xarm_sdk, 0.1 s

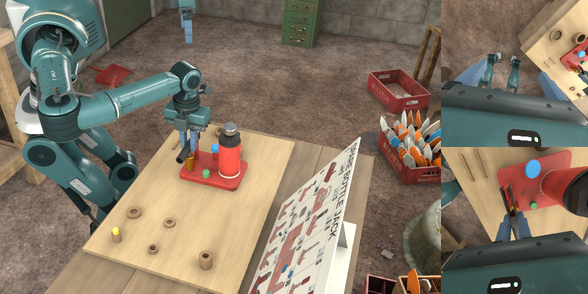R 373 -405 113, 0 0 -100, 87 -50 0, 15. L 413 -54 287, 0 0 -100, 0 -100 0, 110. Base. Camera 296 -1338 828, 14 78 -61, 99 -17 0
right.set_servo_cartesian([372.7, -405.0, 112.7, -179.9, -0.1, 60.2])
right.set_gripper_position(119)
left.set_servo_cartesian([412.9, -54.0, 286.8, 180.0, 0.0, 0.0])
left.set_gripper_position(850)
base.move(0.0, 0.0, 0.0)

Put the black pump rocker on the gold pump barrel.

right.set_servo_cartesian([372.7, -405.1, 111.7, -179.9, -0.1, 60.2])
right.set_gripper_position(266)
left.set_servo_cartesian([413.0, -54.1, 286.7, 180.0, 0.0, 0.0])
base.move(0.0, 0.1, 0.0)
